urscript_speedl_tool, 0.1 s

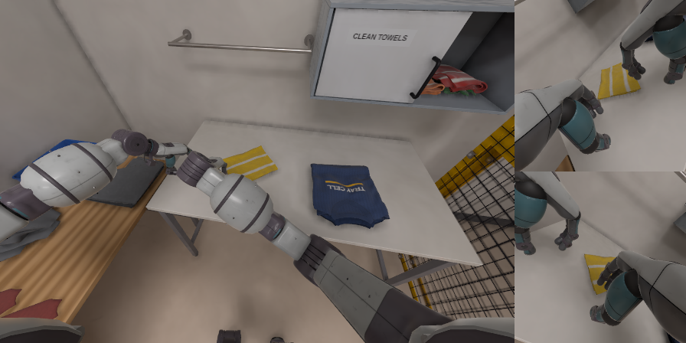R -172 607 492, 1 100 5, 21 -5 98, 49, tips 21 23 153, 30 93 154, 5 93 154. L -328 605 567, 3 100 4, -64 5 -77, 50, tips 22 -23 153, 30 -93 154, 6 -94 154. Base. Head 0 48. Camera 759, 0 74 67, 100 0 0

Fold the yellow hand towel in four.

speedl(in_tool([0.000, 0.000, 0.000, 0.00, 0.00, 0.00]), a=5) # right
rq_move(148) # right
set_thumb([0.000, 0.000, 0.000]) # right
set_index([0.000, 0.000, 0.000]) # right
set_middle([0.000, 0.000, 0.000]) # right
speedl(in_tool([0.000, 0.000, 0.000, 0.00, 0.00, 0.00]), a=5) # left
rq_move(149) # left
set_thumb([0.000, 0.000, 0.000]) # left
set_index([0.000, 0.000, 0.000]) # left
set_middle([0.000, 0.000, 0.000]) # left
set_base([0.033, 0.173, -0.34])
set_head([0.00, 0.00])
